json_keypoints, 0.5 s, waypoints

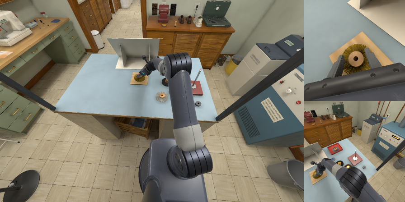R 684 312 899, 26 66 -71, 92 -38 -2, 53. Base. Head 4 56. Camera 13 159 1492, 56 4 -83, 7 -100 0
{"arm": {"points": [653.1, 233.1, 984.0, 650.2, 326.0, 899.6, 718.1, 297.9, 898.5]}, "base": [0.0, 0.0, 0.000], "head": [0.068, 0.978]}

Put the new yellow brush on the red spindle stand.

{"arm": {"points": [652.8, 233.0, 968.7, 650.1, 325.9, 884.4, 717.9, 297.8, 883.2]}, "base": [0.1, 0.0, 0.000], "head": [0.067, 0.976]}
